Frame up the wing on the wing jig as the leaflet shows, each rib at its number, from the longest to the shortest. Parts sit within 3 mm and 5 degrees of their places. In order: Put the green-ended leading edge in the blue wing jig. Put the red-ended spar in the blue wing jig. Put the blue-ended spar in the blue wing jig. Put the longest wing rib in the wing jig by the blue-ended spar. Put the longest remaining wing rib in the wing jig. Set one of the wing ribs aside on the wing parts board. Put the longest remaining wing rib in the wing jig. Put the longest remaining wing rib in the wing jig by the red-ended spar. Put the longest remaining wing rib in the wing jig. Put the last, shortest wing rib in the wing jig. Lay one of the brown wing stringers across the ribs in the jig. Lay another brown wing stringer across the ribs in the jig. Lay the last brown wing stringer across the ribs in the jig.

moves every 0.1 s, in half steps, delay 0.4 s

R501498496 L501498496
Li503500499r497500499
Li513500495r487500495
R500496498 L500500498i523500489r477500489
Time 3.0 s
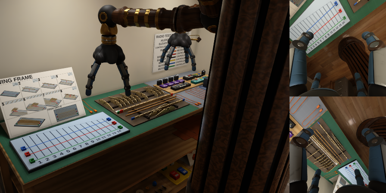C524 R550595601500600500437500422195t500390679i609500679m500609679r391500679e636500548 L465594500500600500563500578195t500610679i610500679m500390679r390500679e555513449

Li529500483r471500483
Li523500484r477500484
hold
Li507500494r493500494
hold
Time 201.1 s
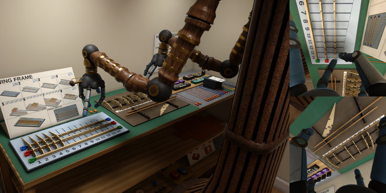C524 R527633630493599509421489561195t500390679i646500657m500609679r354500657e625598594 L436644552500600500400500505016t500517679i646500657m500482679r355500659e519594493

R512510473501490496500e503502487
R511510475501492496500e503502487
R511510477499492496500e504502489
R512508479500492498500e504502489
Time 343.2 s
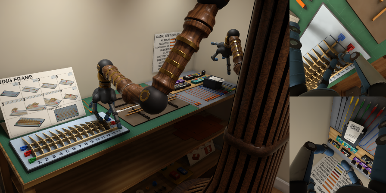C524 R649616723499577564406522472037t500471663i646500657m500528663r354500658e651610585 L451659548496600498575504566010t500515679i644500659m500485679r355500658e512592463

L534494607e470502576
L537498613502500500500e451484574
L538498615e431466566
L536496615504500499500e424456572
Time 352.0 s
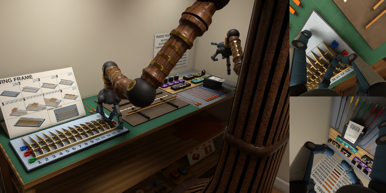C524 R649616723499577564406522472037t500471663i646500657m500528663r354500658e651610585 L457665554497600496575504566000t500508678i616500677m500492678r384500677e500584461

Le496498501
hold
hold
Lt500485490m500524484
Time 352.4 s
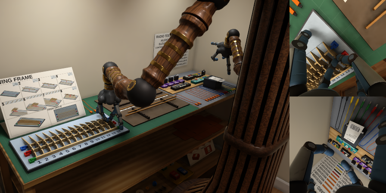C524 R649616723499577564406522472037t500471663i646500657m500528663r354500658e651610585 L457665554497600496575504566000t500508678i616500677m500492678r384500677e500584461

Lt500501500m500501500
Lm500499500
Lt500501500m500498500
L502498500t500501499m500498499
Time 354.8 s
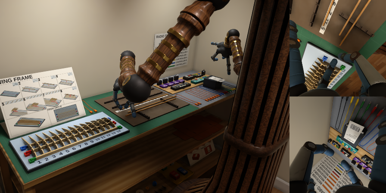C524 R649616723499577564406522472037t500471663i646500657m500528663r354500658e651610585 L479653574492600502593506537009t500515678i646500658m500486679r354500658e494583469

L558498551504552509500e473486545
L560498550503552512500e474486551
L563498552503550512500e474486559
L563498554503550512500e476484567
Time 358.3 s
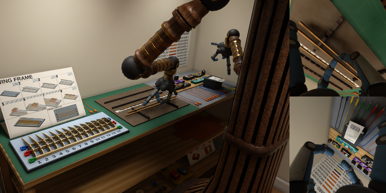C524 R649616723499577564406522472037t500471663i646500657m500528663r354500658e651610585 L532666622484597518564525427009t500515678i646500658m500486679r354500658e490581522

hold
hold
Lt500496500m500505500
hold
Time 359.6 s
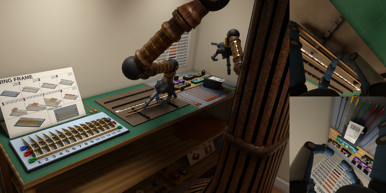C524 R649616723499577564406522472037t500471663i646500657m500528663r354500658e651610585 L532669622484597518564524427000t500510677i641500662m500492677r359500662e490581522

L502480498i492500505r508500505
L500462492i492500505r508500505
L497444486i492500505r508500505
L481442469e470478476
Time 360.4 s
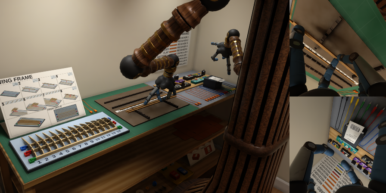C524 R649616723499577564406522472037t500471663i646500657m500528663r354500658e651610585 L531658619484597518564524427000t500510677i632500669m500492677r369500669e486578519

L408500406492498493500e462454400
L408498406492498493500e466450403
L409498405493498495500e472448408
L409500405490500494500e479446413
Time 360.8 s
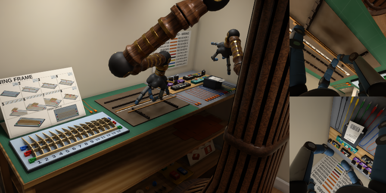C524 R649616723499577564406522472037t500471663i646500657m500528663r354500658e651610585 L514655601486598517564522427000t500510677i632500669m500492677r369500669e476570498

L410498407490500494500e484444418
L410498407492498493500e487442423
L412498407492498493500e490444428
L412498409492498493500e494446436
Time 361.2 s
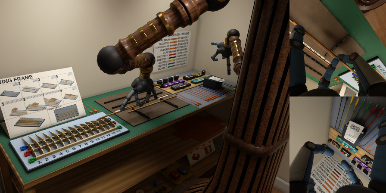C524 R649616723499577564406522472037t500471663i646500657m500528663r354500658e651610585 L493655580490599512566515426000t500510677i632500669m500492677r369500669e469558476

L412498409492500493500
L412498407493500495500
L412498407493498495500
L412498409493498495500e501454459
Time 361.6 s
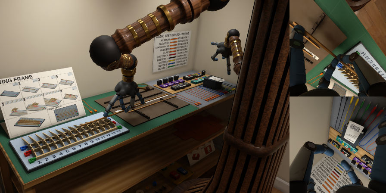C524 R649616723499577564406522472037t500471663i646500657m500528663r354500658e651610585 L474654560495600506567508426000t500510677i632500669m500492677r369500669e468546459

L413496411e502458465
L420500417496500499500e507470468
L433506427e509482474
L451514445e507494484
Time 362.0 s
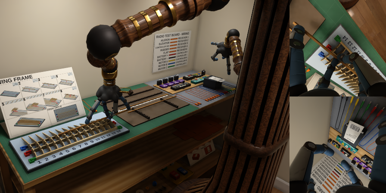C524 R649616723499577564406522472037t500471663i646500657m500528663r354500658e651610585 L454655539499600502568502426000t500510677i632500669m500492677r369500669e469535447

L472524467e505508497
L489524486
L497518497
L502508500500500502500
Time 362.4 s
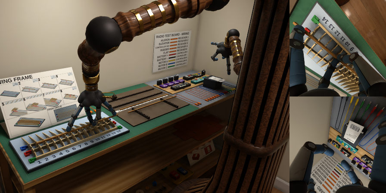C524 R649616723499577564406522472037t500471663i646500657m500528663r354500658e651610585 L438656523501600500568500426000t500510677i632500669m500492677r369500669e471531440

hold
hold
hold
hold
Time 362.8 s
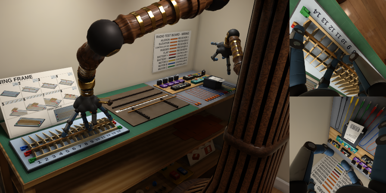C524 R649616723499577564406522472037t500471663i646500657m500528663r354500658e651610585 L437661521500600500568500426000t500510677i632500669m500492677r369500669e472533441

L502498502
hold
L502498502
L505496503
hold
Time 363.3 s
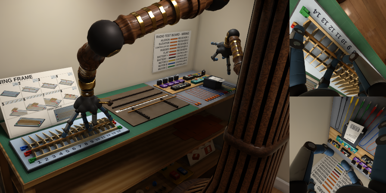C524 R649616723499577564406522472037t500471663i646500657m500528663r354500658e651610585 L437661521500600500568500426000t500510677i632500669m500492677r369500669e472533441

hold
Lt500471478m500539466r508500505
hold
L502500500
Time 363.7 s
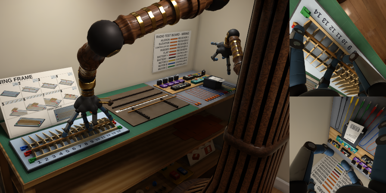C524 R649616723499577564406522472037t500471663i646500657m500528663r354500658e651610585 L437661522500600500568500426000t500510677i632500669m500492677r369500669e472533441

L502506500498504498500
L502510502498506498500
L502510502
L502510500
L502506500
L502502500
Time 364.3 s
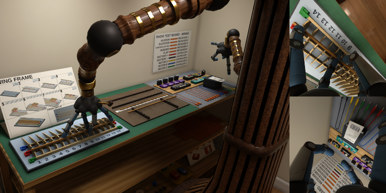C524 R649616723499577564406522472037t500471663i646500657m500528663r354500658e651610585 L437662522501600499566499425000t500510677i632500669m500491677r369500669e471534442

L502500502
L501498504
L499498504
L498498502
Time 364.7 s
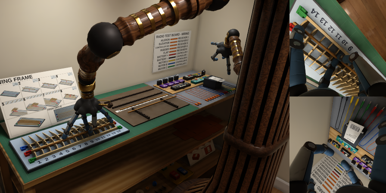C524 R649616723499577564406522472037t500471663i646500657m500528663r354500658e651610585 L437664522501600499566499425000t500510677i632500669m500491677r369500669e471535443

L500500502
L502502500
L502504500
L502504500
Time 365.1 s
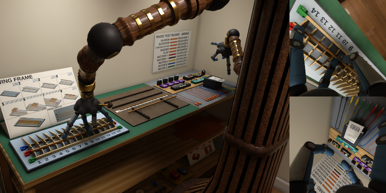C524 R649616723499577564406522472037t500471663i646500657m500528663r354500658e651610585 L437664522501600499566499425000t500510677i632500669m500492677r369500669e471536443

hold
hold
hold
Lt500482488i495500503m500526482r505500503
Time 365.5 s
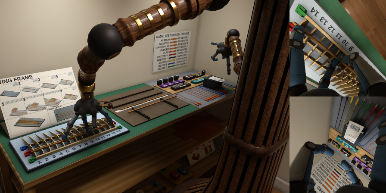C524 R649616723499577564406522472037t500471663i646500657m500528663r354500658e651610585 L437666522501600499566499425000t500510677i632500669m500492677r369500669e471536444

Lt500497498i499500501m500505497r501500501
Lt500501500i499500500m500499500r501500500
Lt500501500i499500500m500499500r501500500
Lt500501499i499500500m500498499r501500500
Lt500502499i499500501m500498499
Lt500502499i498500502m500497499r502500502
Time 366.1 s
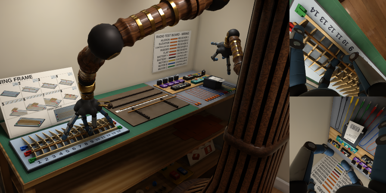C524 R649616723499577564406522472037t500471663i646500657m500528663r354500658e651610585 L437665522501600499566499425002t500512678i632500668m500490678r369500669e471536444

Lm500498500
L504498499i498500501r502499502
L504496499t500499500
L502494500
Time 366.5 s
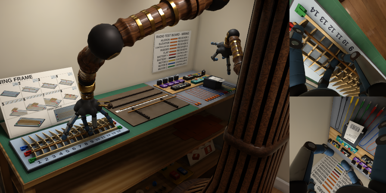C524 R649616723499577564406522472037t500471663i646500657m500528663r354500658e651610585 L437666522501600499566499425006t500514677i633500668m500488677r368501668e471536444

L502492500
L502484500i501500500
L502474500t500501501i506500496m500498501r494500496
L507464505t500502501i510500493m500497501r489500492e491476498
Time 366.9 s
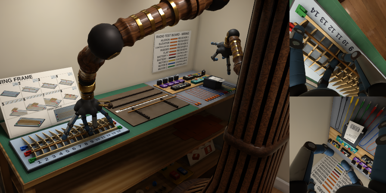C524 R649616723499577564406522472037t500471663i646500657m500528663r354500658e651610585 L437665522501600499566499425008t500514677i631500669m500487677r369500669e471536443

L518456518t500502501i511500492m500497501r488500491
L537456539t500502501i509500493m500497501r491500492
L559470565i506500495r494500495
L576486586e480516547
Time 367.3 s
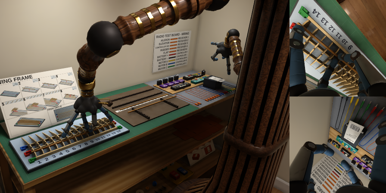C524 R649616723499577564406522472037t500471663i646500657m500528663r354500658e651610585 L437660522501600499566499425009t500515678i636500666m500486678r365500667e470533442

L585494596r498500498e477524562
L587496600r499500499e479532570
L589498599e483540573
L589498599t500501500e487542579
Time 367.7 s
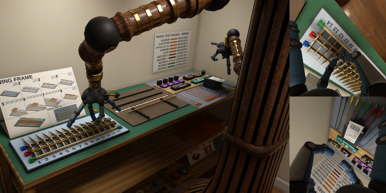C524 R649616723499577564406522472037t500471663i646500657m500528663r354500658e651610585 L448654536501600499566499425014t500516678i645500658m500483679r355500658e467532447

L591498599e490542586
L591498597e494542592
L589498599e496542595
L587498600502500502500e502542600
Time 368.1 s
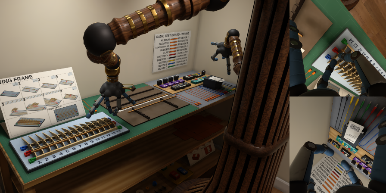C524 R649616723499577564406522472037t500471663i646500657m500528663r354500658e651610585 L467653558501600499566499425014t500517679i646500658m500483679r354500657e464540463

L589496599e509540605
L589496597e515536607
L587498598e520534610
L589500597502498500500e526534611
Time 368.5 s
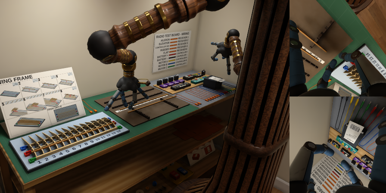C524 R649616723499577564406522472037t500471663i646500657m500528663r354500658e651610585 L487653580500600499566499425015t500517679i646500658m500483679r354500657e463550484

L589498597e533530612
L587496598e539524612
L587498596e545518611
L584500592e548514604
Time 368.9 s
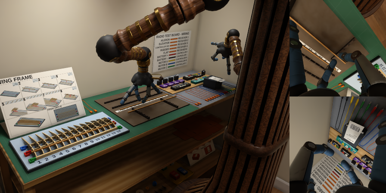C524 R649616723499577564406522472037t500471663i646500657m500528663r354500658e651610585 L506653602500600499566499425015t500517679i646500658m500483679r354500657e467557509

L573502580e547510592
L557508563e542508571
L536518541
L519522522
